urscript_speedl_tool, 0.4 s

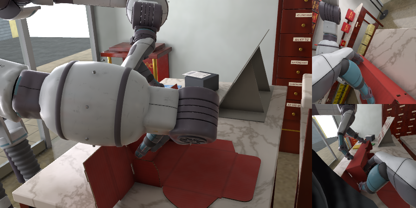R -43 364 664, -61 74 29, 45 1 90, 30, tips 22 32 153, 30 83 155, 6 83 155. L -41 305 810, 37 89 -25, 68 -8 73, 119, tips 21 19 149, 30 -130 153, 6 -130 154. Base. Camera 482, -2 36 93, 100 6 0

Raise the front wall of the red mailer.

speedl(in_tool([0.002, 0.035, -0.014, 0.00, 0.00, 0.00]), a=5) # right
rq_move(163) # right
set_thumb([0.000, -0.017, 0.000]) # right
set_index([0.000, 0.020, 0.000]) # right
set_middle([0.000, 0.020, 0.000]) # right
speedl(in_tool([0.000, 0.000, 0.000, 0.00, 0.00, 0.00]), a=5) # left
rq_move(0) # left
set_thumb([0.000, 0.000, 0.000]) # left
set_index([0.000, 0.000, 0.000]) # left
set_middle([0.000, 0.000, 0.000]) # left
set_base([0.000, 0.000, 0.000])
